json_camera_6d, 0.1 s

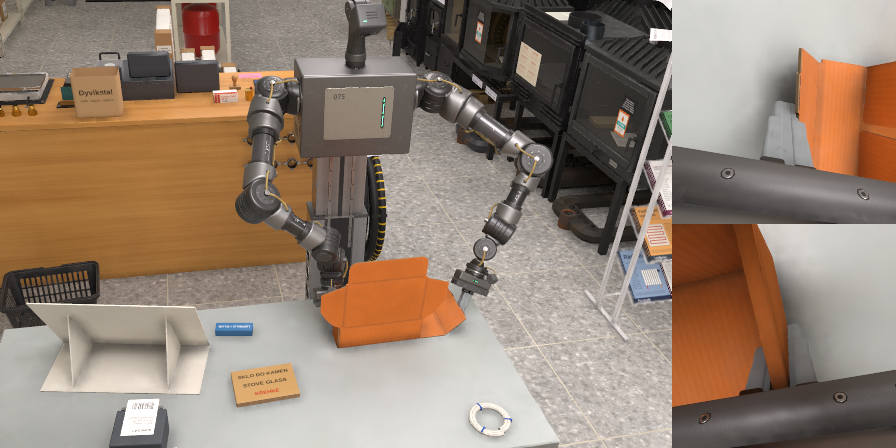R -7 309 2026, 4 98 19, -97 8 -21, 9. L 385 272 2093, -37 93 2, -90 -35 -25, 0. Base. Camera 2162, 4 -85 -52
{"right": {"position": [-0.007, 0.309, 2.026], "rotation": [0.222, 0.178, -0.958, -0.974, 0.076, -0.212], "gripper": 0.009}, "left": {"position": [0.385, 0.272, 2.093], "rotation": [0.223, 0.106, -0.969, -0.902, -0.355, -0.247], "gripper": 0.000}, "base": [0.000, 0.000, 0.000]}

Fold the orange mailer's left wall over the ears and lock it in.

{"right": {"position": [-0.006, 0.321, 2.030], "rotation": [0.221, 0.110, -0.969, -0.974, 0.080, -0.213], "gripper": 0.005}, "left": {"position": [0.354, 0.273, 2.085], "rotation": [0.216, 0.108, -0.970, -0.807, -0.539, -0.239], "gripper": 0.025}, "base": [0.000, 0.000, 0.000]}
